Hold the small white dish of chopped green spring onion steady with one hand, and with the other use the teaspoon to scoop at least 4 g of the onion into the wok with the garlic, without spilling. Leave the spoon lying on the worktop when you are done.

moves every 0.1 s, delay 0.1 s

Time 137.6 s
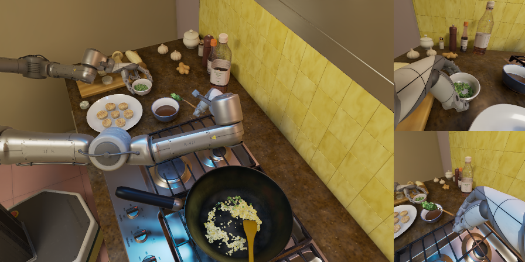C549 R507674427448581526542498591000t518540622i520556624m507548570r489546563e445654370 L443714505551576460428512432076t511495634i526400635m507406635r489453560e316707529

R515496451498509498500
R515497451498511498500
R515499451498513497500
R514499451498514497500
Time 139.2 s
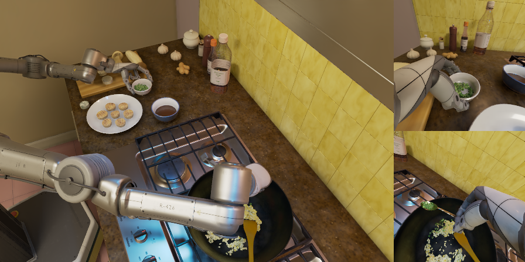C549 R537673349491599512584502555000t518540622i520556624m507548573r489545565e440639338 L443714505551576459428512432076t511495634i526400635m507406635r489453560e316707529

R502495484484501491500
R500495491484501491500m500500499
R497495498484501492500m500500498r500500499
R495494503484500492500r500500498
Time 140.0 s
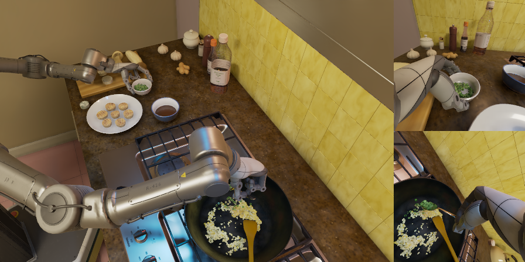C549 R538669344516591461586507551000t518540622i520556624m507548572r489545564e432645322 L443714505551576460428512432076t511495634i526400635m507406635r489453560e316707529

R492493512484499492500
R492492513484500492500m500500501r500500501
R492491513485500493500
R492492513486500494500
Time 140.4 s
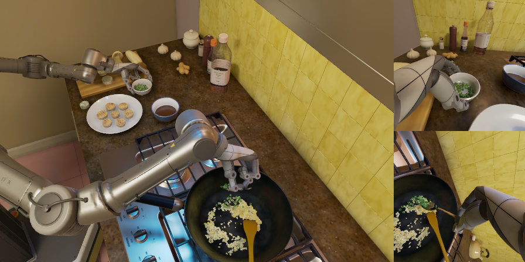C549 R536666349526577441586509549000t518540622i520556624m507547573r489545565e431643320 L443714505551576460428512432076t511495634i526400635m507406635r489453560e316707529

R493493511487500494500
R494494509490500495500
R495495506493500497500
R496496504495500498500
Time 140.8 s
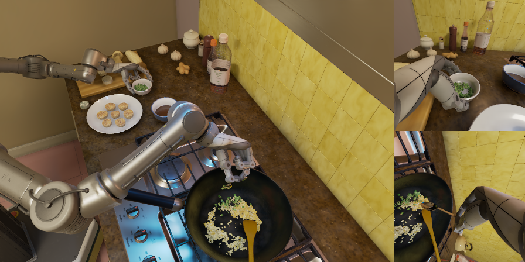C549 R534664352531565431587510548000t518540622i520556624m507547574r489545565e432642321 L443714505551576460428512432076t511495634i526400635m507406635r489453560e316707529

R497498502497500499500
Rm500500499r500500499
Rm500500498r500500498
hold
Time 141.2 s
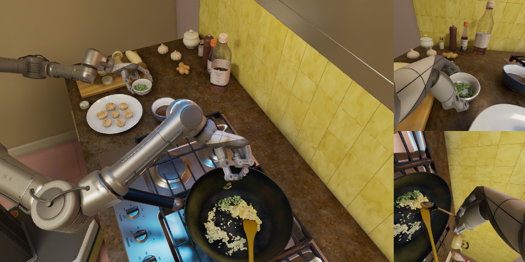C549 R534663353531562428587511548000t518540622i520556624m507547573r489545565e432642321 L443714505551576460428512432076t511495634i526400635m507406635r489453560e316707529

hold
R498498501
hold
R498498501
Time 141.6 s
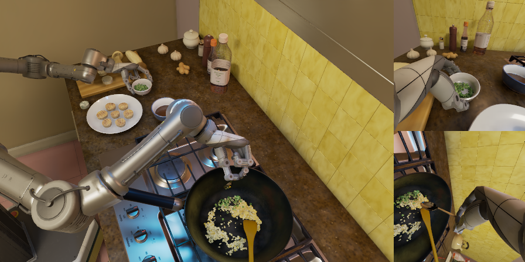C549 R534663353531562428587511548000t518540622i520556624m507547572r489545564e432642321 L443714505551576460428512432076t511495634i526400635m507406635r489453560e316707529

R497497504
R495495508500498500500
R493493514500497501500
R491491520500496501500
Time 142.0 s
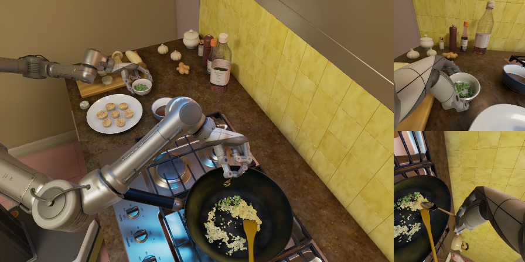C549 R533662355532562429586511549000t518540622i520556624m507547572r489545564e432642322 L443714505551576460428512432076t511495634i526400635m507406635r489453560e316707529

R488490528500495502500
R486489533500494503500
R484489539500493503500
R482490544500492503500
